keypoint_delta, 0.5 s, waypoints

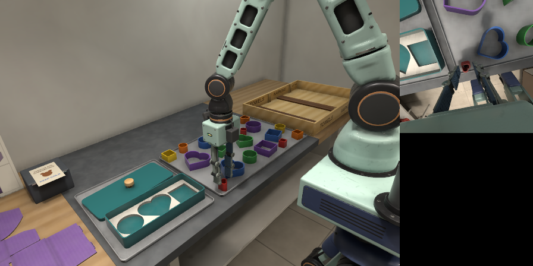R 44 477 674, 1 100 -1, 72 0 69, 39. Base. Camera 535, -2 44 90, 100 6 0

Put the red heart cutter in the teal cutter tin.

R500510500516500515484500485 B500500500
